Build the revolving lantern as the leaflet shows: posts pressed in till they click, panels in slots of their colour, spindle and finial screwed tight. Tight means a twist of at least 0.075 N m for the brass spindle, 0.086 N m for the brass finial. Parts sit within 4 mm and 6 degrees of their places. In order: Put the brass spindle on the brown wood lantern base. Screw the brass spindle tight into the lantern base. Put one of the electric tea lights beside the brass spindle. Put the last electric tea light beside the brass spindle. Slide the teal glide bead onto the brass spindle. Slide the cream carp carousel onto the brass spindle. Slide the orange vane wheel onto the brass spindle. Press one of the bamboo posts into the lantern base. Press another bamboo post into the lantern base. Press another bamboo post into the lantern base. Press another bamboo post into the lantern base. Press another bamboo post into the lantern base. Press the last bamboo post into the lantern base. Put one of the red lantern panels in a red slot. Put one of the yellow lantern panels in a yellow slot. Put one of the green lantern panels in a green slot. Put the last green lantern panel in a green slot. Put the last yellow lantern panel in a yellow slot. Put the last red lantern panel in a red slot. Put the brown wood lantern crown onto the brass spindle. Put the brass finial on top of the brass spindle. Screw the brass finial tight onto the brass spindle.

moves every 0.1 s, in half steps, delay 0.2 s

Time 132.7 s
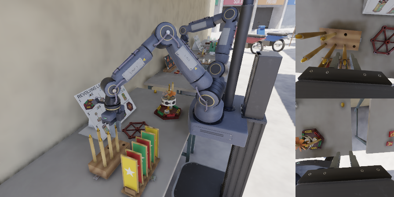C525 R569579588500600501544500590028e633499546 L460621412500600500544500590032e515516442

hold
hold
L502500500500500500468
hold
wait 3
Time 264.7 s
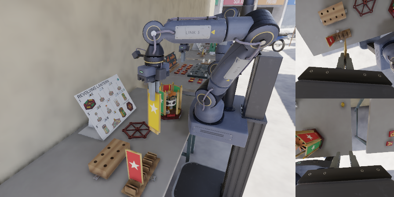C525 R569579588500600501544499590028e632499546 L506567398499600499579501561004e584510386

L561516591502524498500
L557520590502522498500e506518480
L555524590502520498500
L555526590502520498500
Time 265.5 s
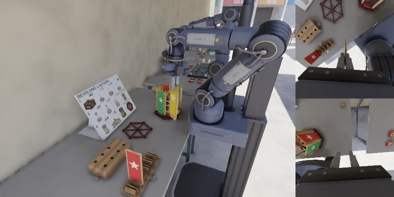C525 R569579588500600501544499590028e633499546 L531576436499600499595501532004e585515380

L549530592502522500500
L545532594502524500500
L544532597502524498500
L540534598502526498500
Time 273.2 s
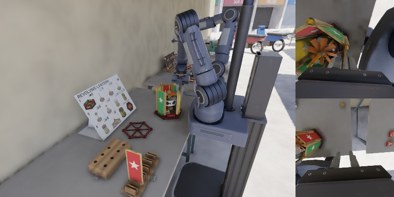C525 R569579588500600500544500590028e632499546 L552617515500600499592500461019e543504459

hold
L501480496
L499456496
L499432494500498500500
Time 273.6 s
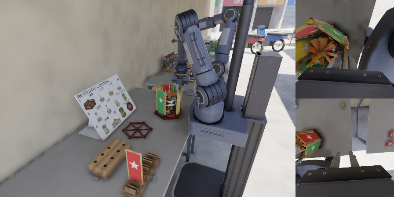C525 R569579588500600500544500590028e632499546 L552617515500600499592500461019e543504459

L498416490500496500500
L487418470500490500500
L478432445500480500500
L467458423500472500500
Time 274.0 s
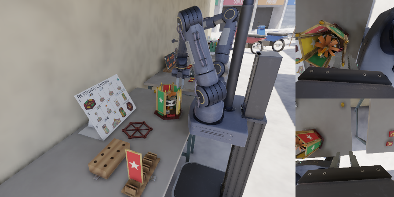C525 R569579588500600500544500590028e632499546 L551601513500600500593500463019e546499445

L460482411500468500500
L457494405500464500500
L457496405500464500500
L456498403498464500500
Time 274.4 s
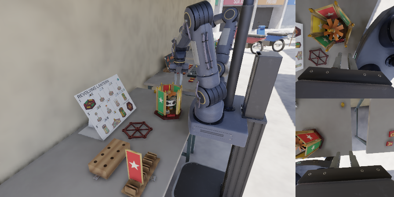C525 R569579588500600500544500590028e632499546 L543593497500600500599500484019e550498425

L457500407498466500500
L455504406500466500500
L457506405500468500500
L457508405498468500500
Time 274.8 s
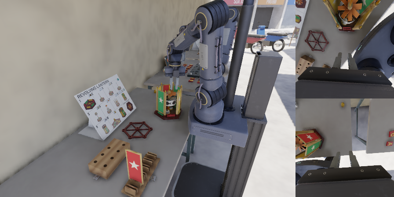C525 R569579588500600500544500590028e632499546 L534593479500600500600500508019e555499412

L455508407498468500500
L453512408498470500500
L455514406498470500500
L454516404498470502500
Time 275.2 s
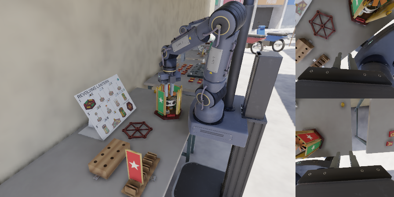C525 R569579588500600500544500590028e632499546 L523595456501600501594499535019e566501400

L453516408498472502500
L453514408498474502500
L455514407498474500500
L454514404498474500500
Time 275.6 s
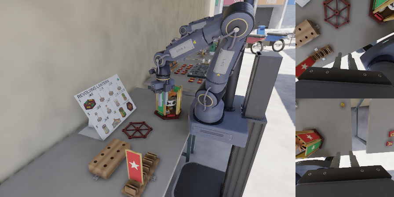C525 R569579588500600500544500590028e632499546 L513599436500600501584499554019e571502399

L455514407498476500500
L455514406498476502500
L457514405498476502500
L456512403498476500500
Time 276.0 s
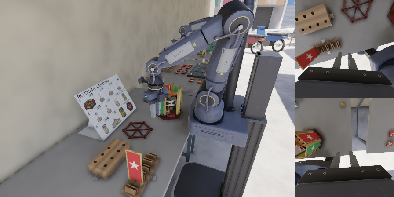C525 R569579588500600501544500590028e633499546 L504602416501600501572499569019e566500404

L457512405498478500500
L457512405498478500500
L459512407498478500500
L462510412500480502500
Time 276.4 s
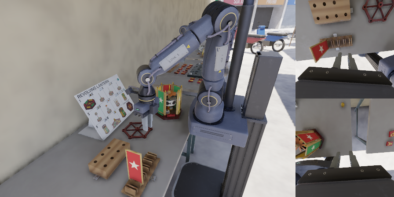C525 R569579588500600501544500590028e633499546 L494605395500600500558499581019e553500409

L466510421500484502500e431522511
L474508436498486500500e442520507
L482504457498490500500e462516502
L493500479
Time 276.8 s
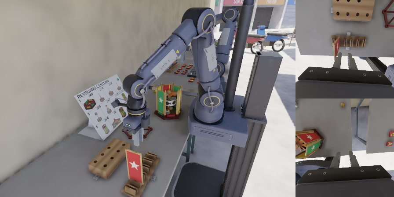C525 R569579588500600501544500590028e633499546 L485608377500600501546499589019e537505412

hold
L502498500
hold
hold
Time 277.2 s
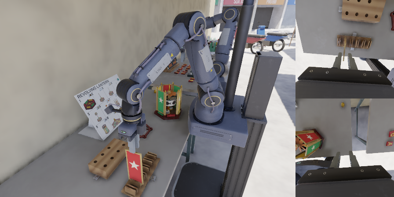C525 R569579588500600501544499590028e632499546 L484608373500600500543500590019e535506412

hold
L502498502
L503498503
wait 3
L498512500
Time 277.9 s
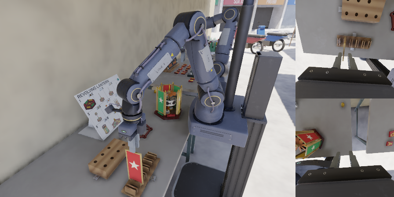C525 R569579588500600501544499590028e632499546 L484608373500600500543500590019e536505412

L497526503
L498536502
L500540500
L502536500
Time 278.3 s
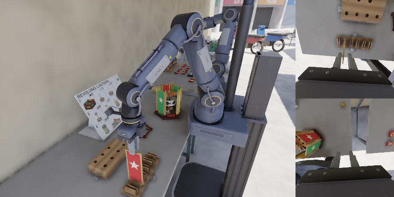C525 R569579588500600501544499590028e632499546 L483613374500600500543500590019e532507412

L502526500
L502514502
hold
hold
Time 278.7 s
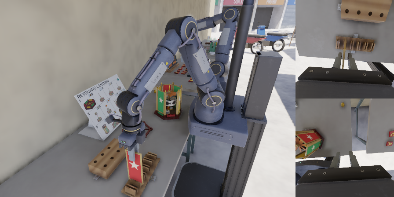C525 R569579588500600501544499590028e632499546 L483619374500600500543500590019e528510412

hold
L502498498500498502481
hold
L502498500500500500500
hold
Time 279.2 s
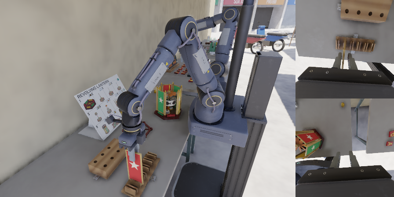C525 R569579588500600501544499590028e632499546 L483619374500600500543500590019e529509412

hold
hold
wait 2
L504476499
L505452505
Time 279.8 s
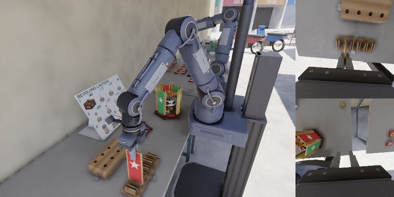C525 R569579588500600501544499590028e632499546 L483619374500600500543500590004e528509412

L512440526500492500500
L521444551500482500500
L530454573500476500500
L538468590500474500500
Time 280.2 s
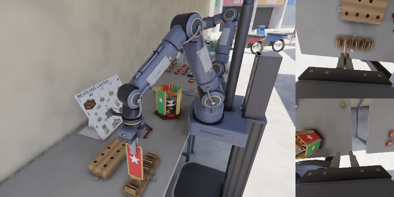C525 R569579588500600501544499590028e632499546 L484610377500600500539500592004e539504413

L542482599502480500500
L545492601502488500500
L544496599502492500500
L544498599502494500500
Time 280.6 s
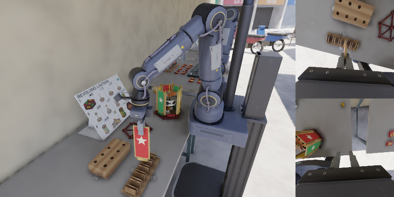C525 R569579588500600501544499590028e632499546 L492604397499600500524500597004e557500408

L545500601500494500500
L542500599500494498500
L543498603
L543498601502496500500
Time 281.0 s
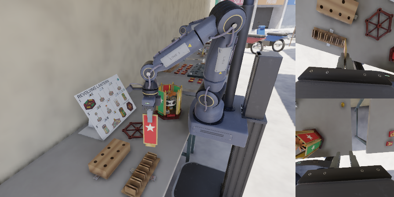C525 R569579588500600501544499590028e632499546 L502604419499600499520501598004e565500403

L544498599502494500500
L544500599502494500500
L545500603502494500500
L543500603
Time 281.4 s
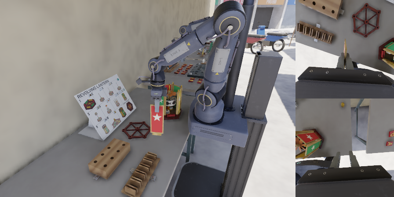C525 R569579588500600501544499590028e632499546 L511603440499600499516501599004e563500403

L543498603504496499500
L543498601502494500500
L543500601502494500500
L543500601502494498500
